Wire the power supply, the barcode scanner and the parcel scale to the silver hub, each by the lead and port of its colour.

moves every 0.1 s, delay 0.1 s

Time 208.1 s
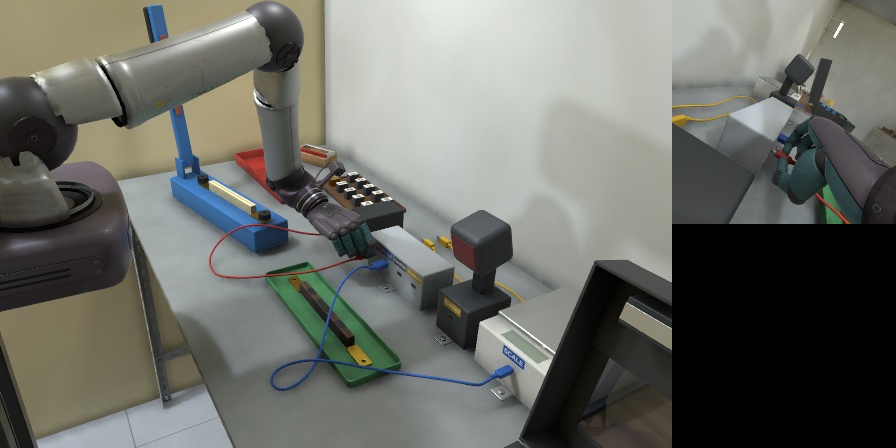C526 R517633482543588479552456426000t519536606i519556608m507545563r490544555l478542551e477526460

Rt500511494i502488492
R501500501t501514492i503486490
R502499502t502516490i503484488
R503499503t502518489i502481486
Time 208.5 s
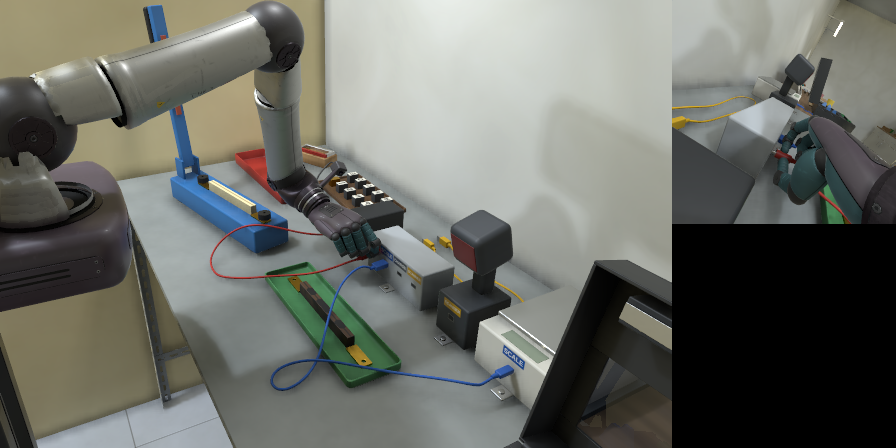C526 R518632482543588479551457426000t518536605i519556608m507545563r490544555l478542551e477526460

R503499502t503520487i504480484
R504499501t503522485i505478483
hold
Rt504522485
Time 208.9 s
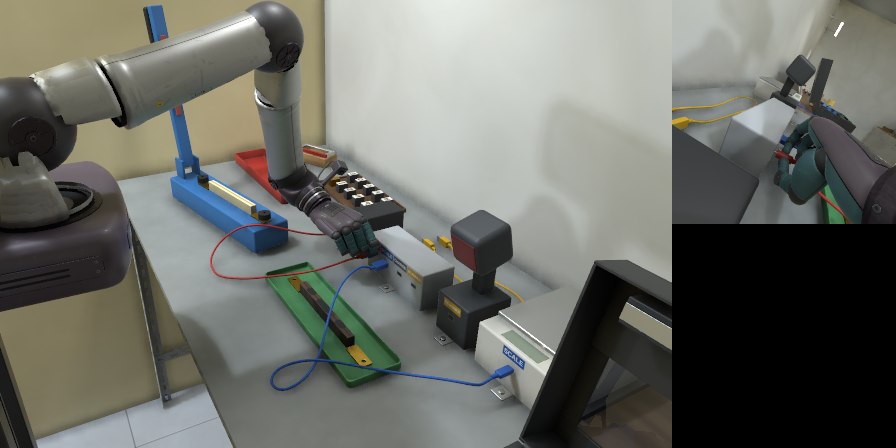C526 R518632482543588479552457426000t517536605i519556608m507545563r490544555l478542551e477526460

R501500501
R500500500
hold
hold
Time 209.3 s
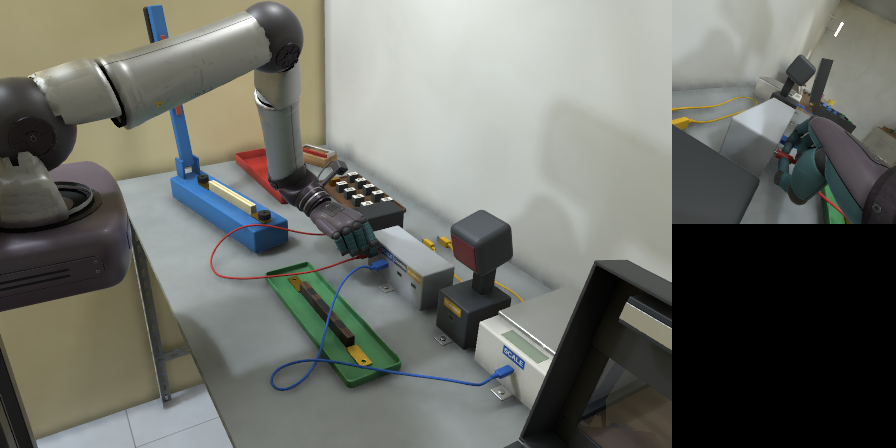C526 R518632482543588479552457426000t517536605i519556608m507545563r490544555l478542551e477526460

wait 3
R500500500
R500500501
R501500502
R503499503
R505499504
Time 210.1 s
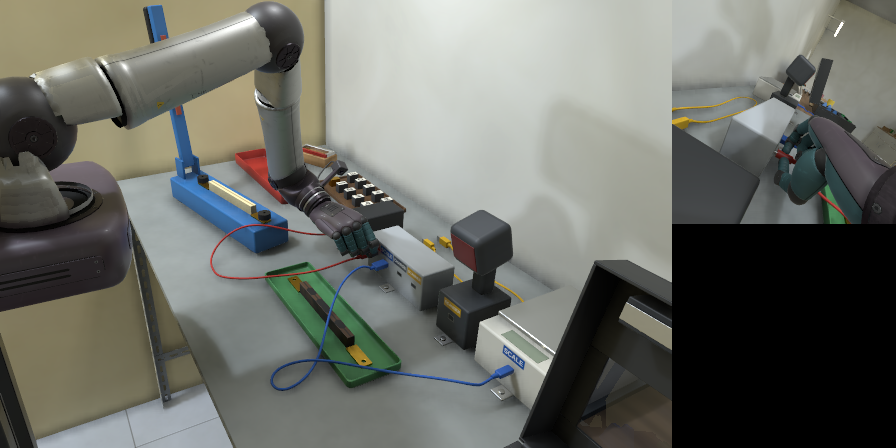C526 R518632483543588479551457426000t517537605i519556608m507545563r490544555l478542551e477527460

R506499505
R507498506
R507498505
hold
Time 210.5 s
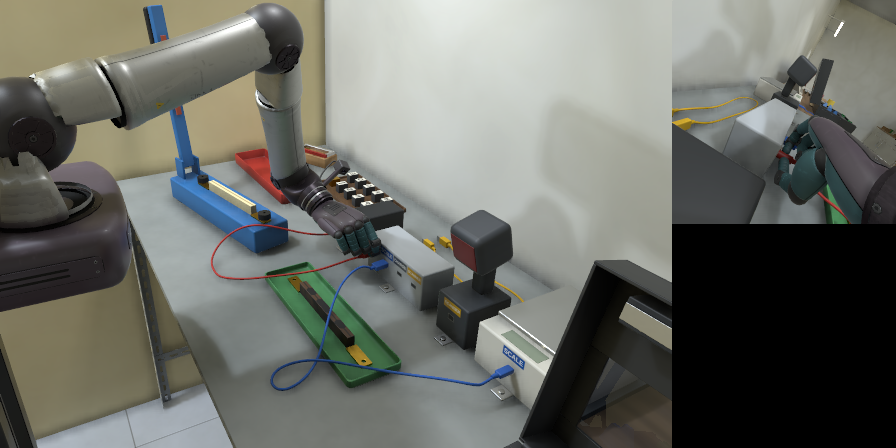C526 R519632483543588479551457426000t517537605i518556608m507545563r490544555l478542551e477527460

hold
R503499502
R501499501
R499500500
R498500499
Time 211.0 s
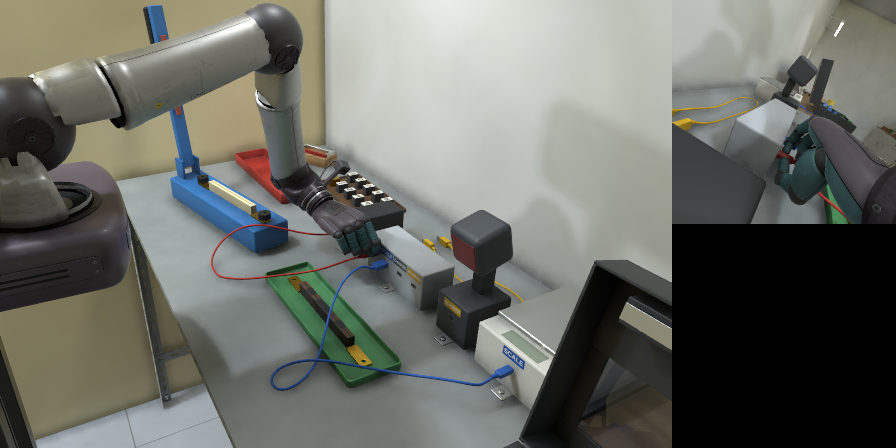C526 R519632483543588479551457426000t517537605i518556608m507545563r490544555l478542551e477527460

R497500498
R498500499
R501499501
R503499502
